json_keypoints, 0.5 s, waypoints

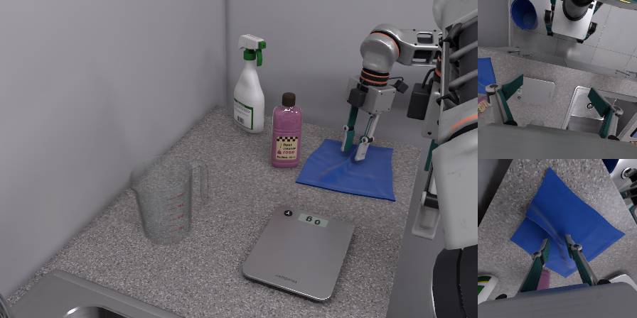R 586 -516 42, 9 11 -99, -83 56 -1, 37. L 415 -56 263, 0 0 -100, 0 100 0, 144. Camera 450 510 660, 34 -77 -55, -91 -40 0
{"right": {"points": [575.4, -529.1, 160.4, 609.7, -531.8, 42.0, 562.5, -500.2, 41.3]}, "left": {"points": [415.5, -55.5, 382.8, 415.2, 26.3, 262.7, 415.5, -137.7, 263.0]}}

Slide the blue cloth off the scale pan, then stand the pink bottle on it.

{"right": {"points": [585.1, -523.7, 212.3, 650.1, -541.8, 101.3, 593.8, -460.1, 99.3]}, "left": {"points": [415.3, -55.5, 382.8, 415.1, 26.3, 262.7, 415.5, -137.7, 262.9]}}
